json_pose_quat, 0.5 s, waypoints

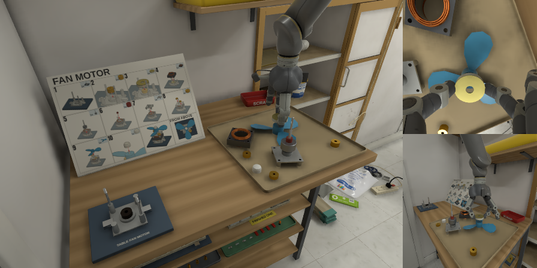R 681 -59 73, 1 -1 -100, 84 -54 1, 45, tips 0 -35 175, 30 103 173, 0 33 178, -30 95 177. Base. Camera 117 463 488, 78 -32 -55, -41 -91 -5
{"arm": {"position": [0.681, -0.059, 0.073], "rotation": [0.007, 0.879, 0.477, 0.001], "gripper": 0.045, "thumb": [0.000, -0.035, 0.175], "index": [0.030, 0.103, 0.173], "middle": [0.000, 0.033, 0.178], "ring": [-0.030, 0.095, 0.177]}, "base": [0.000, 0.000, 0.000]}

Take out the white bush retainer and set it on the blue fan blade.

{"arm": {"position": [0.681, -0.059, 0.051], "rotation": [0.007, 0.880, 0.474, 0.002], "gripper": 0.030, "thumb": [0.000, -0.002, 0.163], "index": [0.030, 0.108, 0.170], "middle": [0.000, -0.018, 0.153]}}
